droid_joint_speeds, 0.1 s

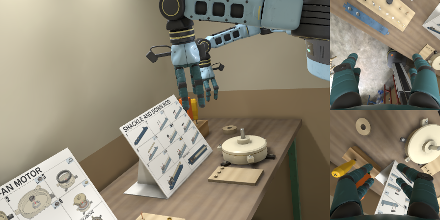R joints 80 85 -90 96 89 -80 -96, 424 -476 233, 0 1 -100, -29 96 1, 51, tips 19 -34 131, 19 34 131, -19 34 131, -19 -34 131. L joints 112 44 -97 75 -77 101 -59, 543 278 436, 0 0 -100, 0 -100 0, 112, tips 19 66 131, 19 -66 131, -19 -66 131, -19 66 131. Torso joints 826. Base. Camera 598 1224 677, 1 -96 -27, -99 3 -16

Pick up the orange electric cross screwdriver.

[0.31, -0.57, -0.17, -1.06, 0.08, -0.13, -0.49, 0.54, 0.000, 0.000, 0.000, 0.000, 0.000, 0.000, 0.000, 0.000, 0.000, 0.000, 0.000, 0.000, 0.00, 0.00, -0.01, 0.01, 0.00, 0.00, 0.00, 0.00, 0.000, 0.000, 0.000, 0.000, 0.000, 0.000, 0.000, 0.000, 0.000, 0.000, 0.000, 0.000, 0.001, 0.000, 0.000, 0.00]
